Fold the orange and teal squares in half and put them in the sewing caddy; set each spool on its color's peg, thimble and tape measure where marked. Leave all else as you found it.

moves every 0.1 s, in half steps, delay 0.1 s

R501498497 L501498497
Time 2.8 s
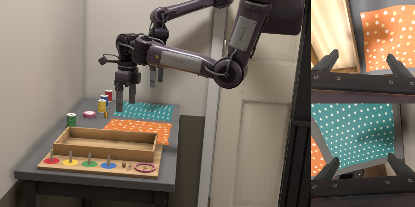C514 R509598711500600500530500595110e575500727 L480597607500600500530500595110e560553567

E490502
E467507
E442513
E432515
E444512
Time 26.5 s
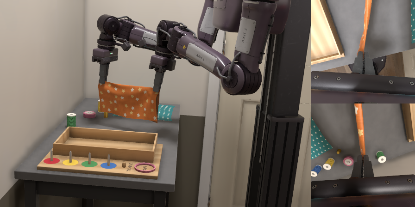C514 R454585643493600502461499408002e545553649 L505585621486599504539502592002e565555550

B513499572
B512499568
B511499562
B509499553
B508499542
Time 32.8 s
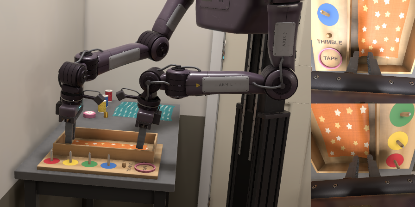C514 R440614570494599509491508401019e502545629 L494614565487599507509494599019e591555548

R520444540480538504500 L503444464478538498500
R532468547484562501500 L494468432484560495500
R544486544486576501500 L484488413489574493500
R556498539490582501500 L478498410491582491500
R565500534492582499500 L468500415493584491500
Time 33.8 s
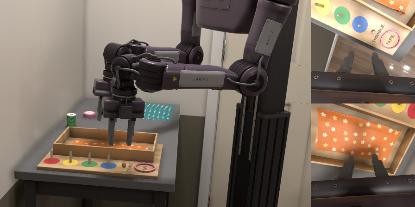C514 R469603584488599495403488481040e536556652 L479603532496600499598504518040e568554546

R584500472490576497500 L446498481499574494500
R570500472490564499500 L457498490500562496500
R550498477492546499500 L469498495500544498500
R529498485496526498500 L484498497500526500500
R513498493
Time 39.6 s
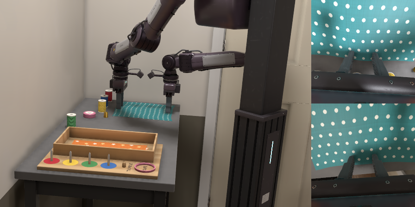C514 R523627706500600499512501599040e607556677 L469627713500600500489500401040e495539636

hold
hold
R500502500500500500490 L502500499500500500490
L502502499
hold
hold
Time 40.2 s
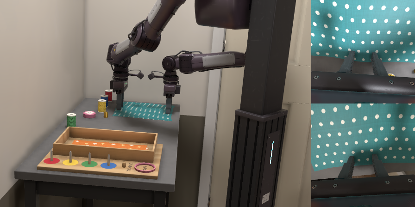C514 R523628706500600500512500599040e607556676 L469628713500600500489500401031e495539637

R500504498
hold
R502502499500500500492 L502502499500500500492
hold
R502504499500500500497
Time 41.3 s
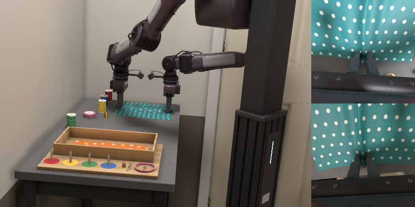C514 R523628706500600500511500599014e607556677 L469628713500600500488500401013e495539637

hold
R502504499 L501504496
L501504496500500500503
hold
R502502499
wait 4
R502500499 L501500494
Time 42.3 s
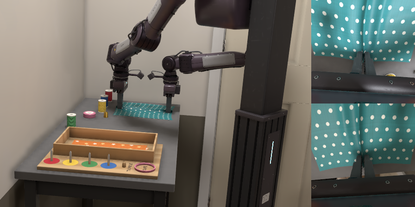C514 R523628706500600500511500599005e607556677 L469628713500600501488501401004e495539637

R502496499500502500495 L501498494498500500495
hold
R502498499500500500500 L501498496500500500500
hold
hold
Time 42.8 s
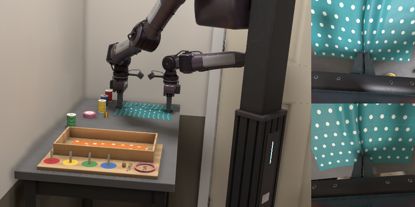C514 R523627706500600500512500599002e607556676 L469628713500600500488500401002e495539637

hold
L502498499
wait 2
R500498498
Le515508499
Le526516496
Le526514496
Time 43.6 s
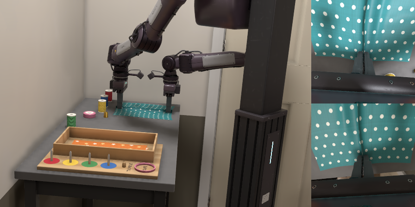C514 R523627706500600500512500599002e607556676 L469628713500600500488500401002e496540636

L502498499e523512497
R502492499502500500500 L500490498e519510496
R500476498505500503500 L500474498501500502500
R500458498506500508500 L502456500503500505500
R502442499510500511500 L502442499503500505500
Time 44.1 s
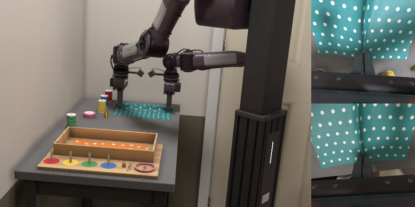C514 R523624706498600502512498599002e609556677 L469624713499600501488501401002e503544633

R502424500513502513500 L502424499505502505500
R500402500517504516500 L500402498507502506500
R500388500520504519500 L500388498506500508500
R501380502522502522500 L502380499506500508500
R508394508519496517500 L510394494507494506500
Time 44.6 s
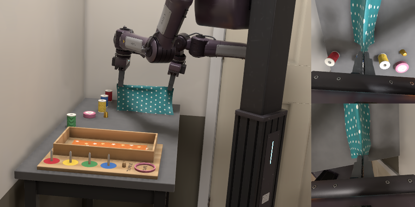C514 R523599706483597518516485598002e621554689 L469599713493600507487506401002e508548628

R522422520513482505500 L521422480508480502500
R534454531510468494500 L536454468506466499500
R540480538509458488500 L547480460505456495500
R543496545508454483500 L556496456506452493500
R540500548508452481500 L560500455506450493500
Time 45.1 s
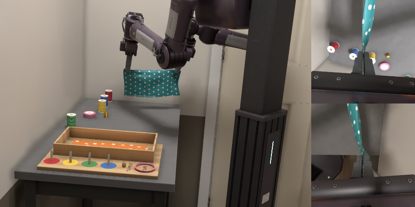C514 R531584715478595522489475596002e630550695 L478584706491599511515512402002e518552623

R534500547506450483500 L562500457504452493500e520514443
R529502542506452485500 L563502461504454493500e515510446
R523502534505460487500 L557502468503460495500
R517500525505470489500 L540500477503472497500
R509500514504482493500 L526500486503482497500
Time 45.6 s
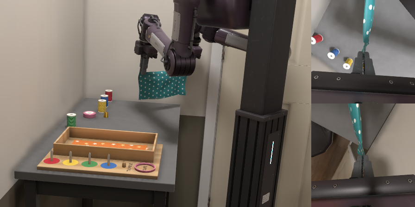C514 R539584726483597518448475582002e628553678 L494584696491599511554514417002e524555608

R503498505 L512500495500492498500
hold
hold
hold
hold
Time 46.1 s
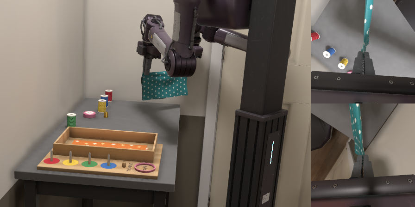C514 R540584727484597519443475579002e627553678 L496584695492599511559514420002e525556606

hold
L499500498
hold
hold
L501498496
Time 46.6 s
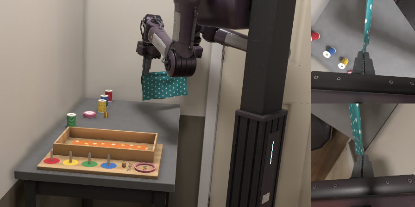C514 R540584727484597519443475579002e627553677 L496585695492599511559514420002e525556606

hold
hold
hold
hold
hold
hold
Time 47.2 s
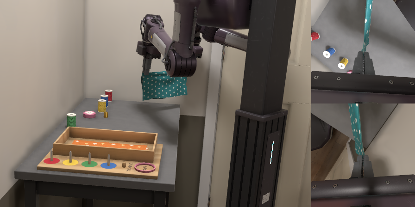C514 R540584727484597519443475579002e627553677 L496584695492599511559514420002e525556606

B500500502
B500501507
B500502514
B500503523
B499504531
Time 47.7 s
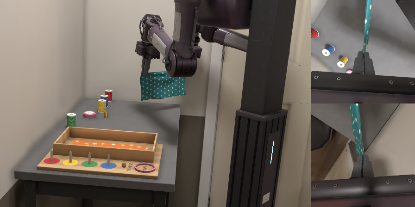C514 R538584726483597518442475577002e626553678 L494584693492599511561514422002e525556604

B499506539
B499507545
B499507552
B499507558
B499508564
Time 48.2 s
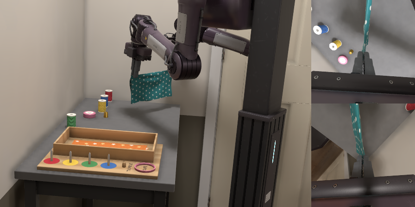C514 R521584716481597516430475567002e616553682 L483584676490599510572514432002e528556594

B499509569
B499510573
B499511575
B499511578
B498511580
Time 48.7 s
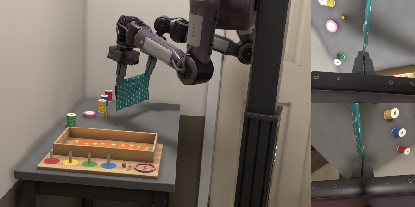C514 R496584694477597510415475547002e597553686 L471584645488599507587514453002e535556577

B498511582
B498511582
B498510581
B498510579
B499510577
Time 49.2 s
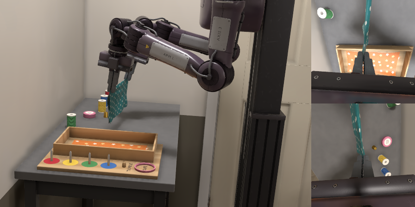C514 R477584660475597503405475518002e575553684 L467584606486599503598514483002e550556561

B499510574
B499510570
B499509565
B499508560
B499507555
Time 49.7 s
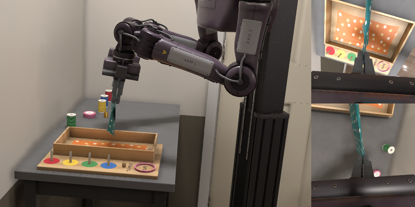C514 R469584626476597496403475491002e556553676 L474584572486599499599514510002e566556551

B499507548
B499506540
B500504533
B500503526
B500502518
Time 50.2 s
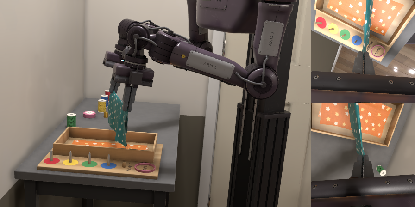C514 R469584604477597492406475475002e546553669 L484584552486599497595514527002e578556548

B500502510
hold
hold
hold
hold
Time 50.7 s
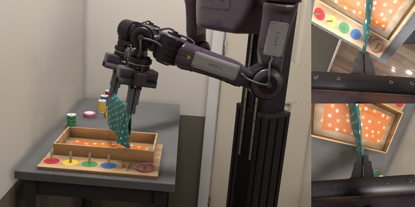C514 R469584600477597491407475471002e544553667 L486584548487599496594514531002e580556547

hold
R490500503504490498500 L509500511502490500500
R476500504508476497500 L516500525504476502500
R463498507510462497500 L526500540507462505500
R453498508514452495500 L531500551511452509500
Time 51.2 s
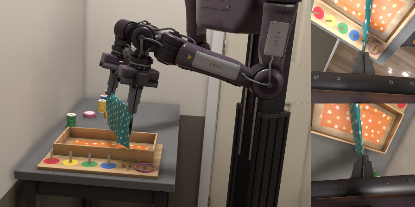C514 R466585600479597491410478463002e544554662 L487584550487599496591514539002e581556546

R450500507513448493500 L532500561515448515500
R450500503512448495500 L528500566518446518500
R454498498512446495500 L525500572520446518500
R457498494511446493500 L521500576519448514500
R461500492509444491500 L515500579521448506500
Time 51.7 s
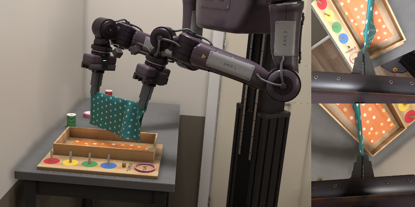C514 R453585601489599495437489423002e536556645 L495585567474597501560516579002e591555537

R465500489509444491500 L510500583520448496500
R471500489507446493500 L506500584511450487500
R477502490505452493500 L503502576504454480500
R487520493503466494500 L503520552502466480500
R495540494502482498500 L503540530501480486500
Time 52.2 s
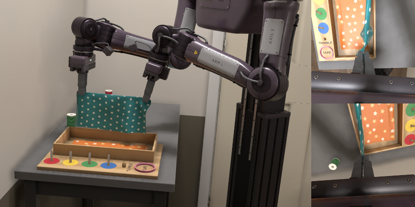C514 R443585598498600499482499402002e524553635 L497585589479598500517504598002e577555535

R501548492500492500500 L505548508
R503546488 L503548492
R500544476500500504500 L502546474502500498500
R497542464503502506500 L500542462504500496500
R496540458505502506500 L498540458505502493500
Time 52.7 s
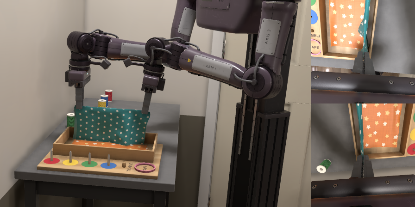C514 R443598595499600500491500400002e521553636 L497598590486599499508502600002e578555540

R498538456505500506500 L498540456505502493500
R498538456505500508500 L500540454505500493500
R498536456505500506500 L500538454506500495500
R498538454504500504500 L498538456506500499500
R498538454504500504500 L498540456504500502500
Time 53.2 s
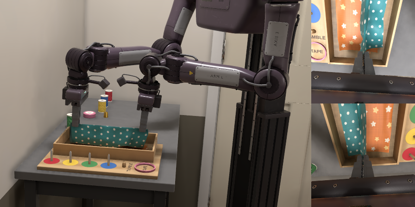C514 R441609583495600505491505401002e514552638 L496609578492600505509496600002e586556547

R498538456506500501500 L498540454504500504500
R498538456506500499500 L498538456505500506500
R498534460506500499500 L500534462505500506500
R499526468 L501528470503500506500
R501512484502500500500 L502516482
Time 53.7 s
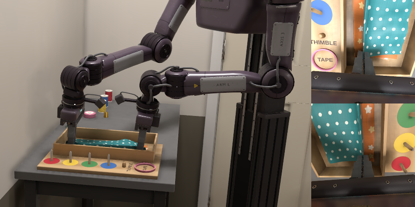C514 R440620571494599511490511401002e504546629 L494620566489599509510492599002e591555553

hold
hold
R502498502
hold
R502500500500500500517 L502498500500500500517
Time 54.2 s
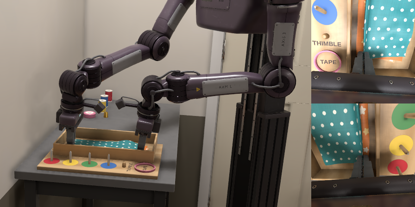C514 R440622569495599512490512401002e502544626 L494622564487599510510492599002e591555554

R502498504 L502498504
R501498506 L503500506
R501498506
L500498502
hold
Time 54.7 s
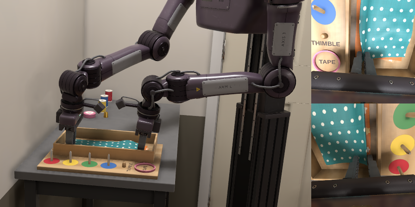C514 R440622570495599512490512401019e502545627 L495622565487599510510492599012e591555554

R504494500 L502494500
R504474502 L502474502
R502452504498500500500 L502452502498500500500
R503432508488498501500 L501430508490500501500
R504422520480504502533 L501420512480498502540
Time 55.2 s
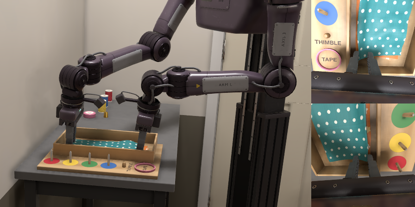C514 R440617570495599512490511401019e504546628 L494617565487599509510492599019e592555553

R505438554482528504500 L504436498480496502540
R506464582488554503500 L506462477486496501540
R505486598494572501500 L505480463494498501540
R506498604498580498500 L504490457498498502532
R506502606502584500500 L504494453
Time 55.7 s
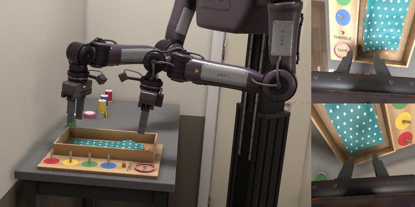C514 R441603586493600500457497410048e518553638 L495603562486599495507506600052e589555537

R506502604504584502500 L504496451500498500500
R506502604502582502500 L502496454500496500500
R506502604502582502500 L504496453
R505502602502582504500 L504494451498498502500
R505502602505580506500e510498543 L504494451498498502500
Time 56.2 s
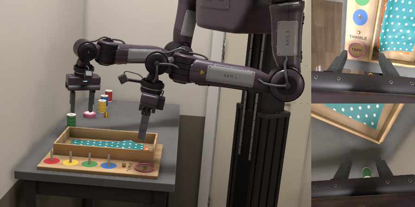C514 R442604614495600506405497468052e526555650 L495602549485599495505506600070e593555539

R505502602505580506500e508496541 L504496453
R505502602505580508500e509496535 L504496453500498500500
R505502602505580508500e509496531 L504496451500496500500
R505502602503580510500e507496528 L504496451498496502500
R507502600503580516500e512498523 L504496453
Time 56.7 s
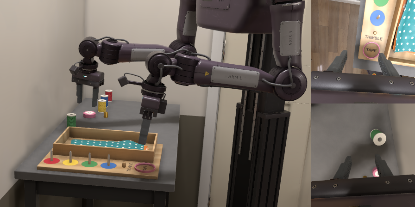C514 R443605643496599513410491543052e531554660 L496600535485599494502506600070e595555543

R507502598504578520500 L504494453500498500500
R507502598504578518500 L504494453500498500500
R505502600503578514500 L504494453498496502500
R505502600505580514500 L504496453
R505500600505580514500 L504496453
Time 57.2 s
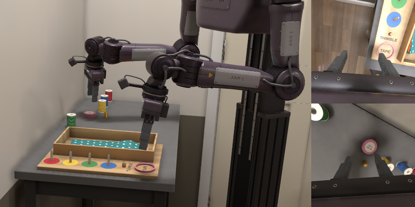C514 R444606671493598519467480592052e534554664 L496599523484598493500507600070e594555546

R505500602503580512500 L504496453500498500500
R505500602501580510500 L504494451500496502500
R505502600503580514500 L504494451
R505502600506580518500 L504496453
R507500600506578520500 L504496453498498500500
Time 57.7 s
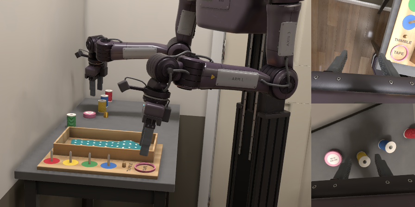C514 R445607699499597525544478587052e527553665 L497598510483598493498507600070e589556548

R507500598508576519500 L506496453498496500500
R507500598508576521500 L506494451
R505500596508574521500 L504494453500498502500
R504500590508568521500 L504496457
R504500584508560519500 L502496462500498502500
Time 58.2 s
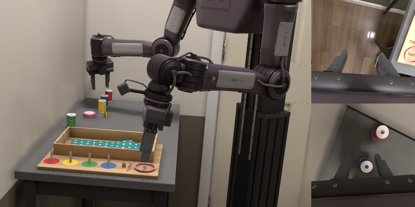C514 R446608726501595530594489533052e513551662 L497597497482598492495507600070e584556548

R504498564507544515500 L503496470
R504496542505528510500 L504498480498498500500
R504496520503514506500 L505500489
hold
hold
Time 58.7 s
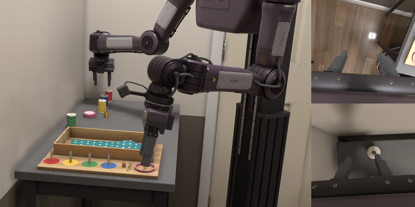C514 R447608741502594533600500495052e504547664 L497597490482598491494508600070e581556547

L502498498
hold
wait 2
R500496498
L504500498
R502498500
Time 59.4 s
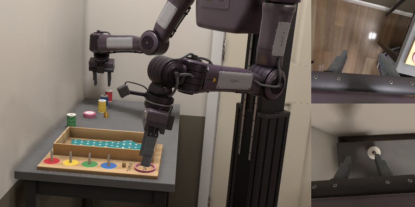C514 R446608741501594534600500496052e504547663 L497597490482598491494508599070e581556547

hold
hold
R519504506500504500500 L502498500
R533512513500506500500
R538524515500506500500
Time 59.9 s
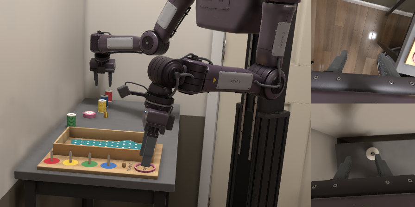C514 R449609742502594534600500494052e504547663 L497597490482598491494508599070e581556547

R533534511500504500500
R521542506
R508542501
R502538498
R502530498
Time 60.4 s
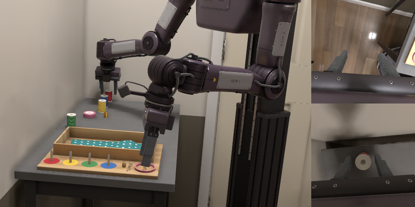C514 R454620744503594534600500491052e505548662 L498597490482598491494508599070e581556547

R502516500
hold
hold
R502496498500502500473
R502498498
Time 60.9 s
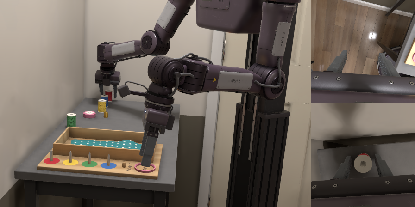C514 R454623744503594534600500491052e504547662 L498597490482598491494508599070e581556547

R502498500
hold
hold
hold
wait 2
R502474498
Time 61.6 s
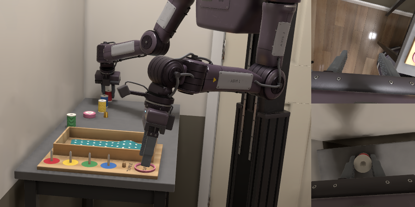C514 R454623744504594534600500491032e504547662 L498597490482598491494508599070e581556547

R501450492500496500500
R499430468502488500500
R494424438500480500500
R487446405500468500500
R483476383500460500500
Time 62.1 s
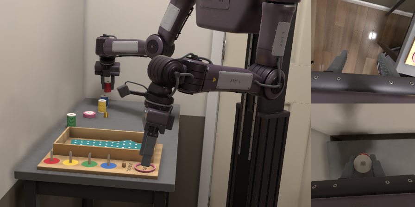C514 R453610738500594534600500499032e510550659 L498597490482598491494508599070e581556547

R484494371500456500500
R484498371500456500500
R482500371498456500500
R482500373498456500500
R484500373500456500500
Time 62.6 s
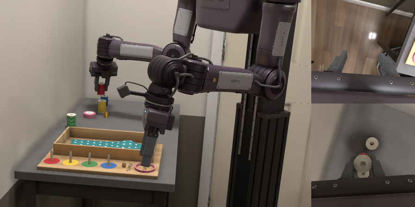C514 R448607704487594532592500539032e526555645 L498597490482598491494508599070e581556546

R484500373500456500500
R484500371500456500500
R482498371500458500500
R482498373498458500500e519500492
R484500371498456500500e516500501
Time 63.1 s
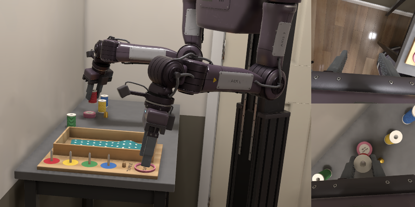C514 R443607668475594524569500573032e536555636 L498597490482598491494508599070e581556546

R484500373500456500500e508500503
R484498371500456500500e499500508
R484500371498456500500e492500499
R486500373498456500500e486498481
R484498371498456500500e480496474
